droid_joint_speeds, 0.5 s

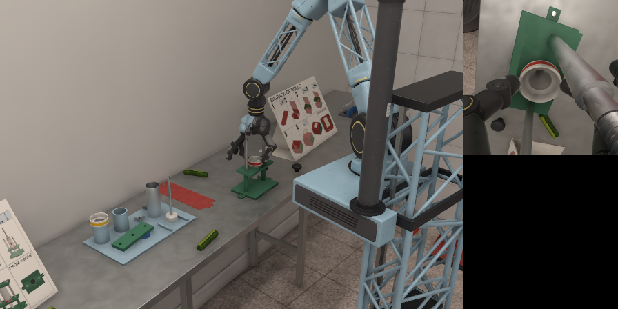R joints 26 34 30 123 -31 30 0, 596 -3 916, 1 1 -100, 89 46 1, 52, tips 0 -39 176, 30 95 176, 0 36 178, -30 95 176. Torso joints 535. Base. Camera -696 1162 1729, 70 -57 -42, -64 -77 -1

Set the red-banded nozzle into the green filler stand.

[-0.03, 0.03, -0.03, 0.00, -0.03, -0.03, 0.02, 0.76, 0.000, 0.000, 0.000, 0.000, 0.000, 0.000, 0.000, 0.000, 0.000, 0.000, 0.000, 0.000, 0.000, 0.000, 0.000, 0.000]
